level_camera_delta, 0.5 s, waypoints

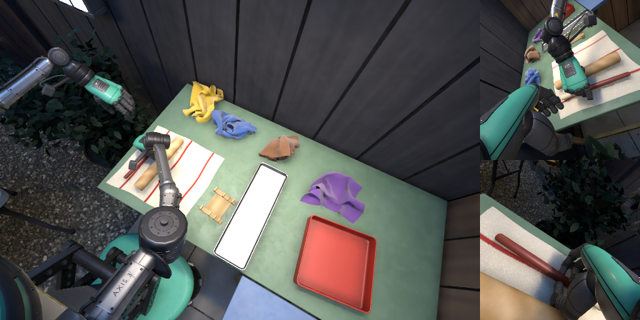R -322 800 396, 0 100 0, -83 0 55, 4, tips 18 33 106, 19 59 108, 6 44 64, -10 43 57, -22 41 52. L -403 660 492, 0 100 -1, -96 0 30, 46, tips 15 -16 124, 21 -77 125, 4 -77 125, -12 -78 122, -27 -80 109. Base. Camera 1560, 5 90 43, 100 -5 0

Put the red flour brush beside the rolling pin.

R502502499500500500496t500503499i501495498m500500500r500500500l500500500 L500500500500500500499t500500500i500500500m500500500r500500500l500500500
